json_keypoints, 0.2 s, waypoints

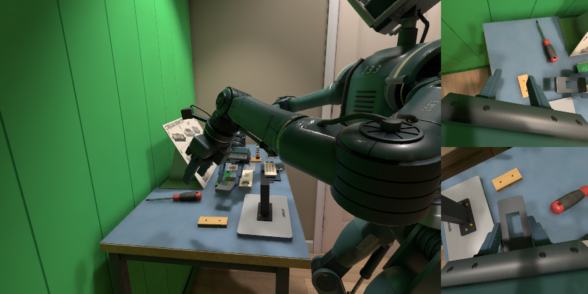R 494 -20 71, 10 63 -77, 99 -16 0, 50. L 537 190 173, 53 -19 -82, -34 -94 0, 49. Base. Camera 349 712 381, 22 -94 -25, -98 -21 -4
{"right": {"points": [481.1, -95.3, 163.1, 458.8, -14.1, 70.7, 528.3, -25.5, 70.7]}, "left": {"points": [473.1, 212.9, 271.4, 525.2, 157.3, 172.4, 548.9, 222.4, 172.6]}, "base": [0.0, 0.0, 0.000]}

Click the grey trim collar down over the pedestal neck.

{"right": {"points": [463.0, -81.1, 192.5, 439.0, -2.4, 100.0, 499.2, -8.1, 99.4]}, "left": {"points": [473.2, 219.4, 271.4, 525.5, 164.0, 172.4, 549.0, 229.1, 172.7]}, "base": [0.1, -0.1, 0.000]}
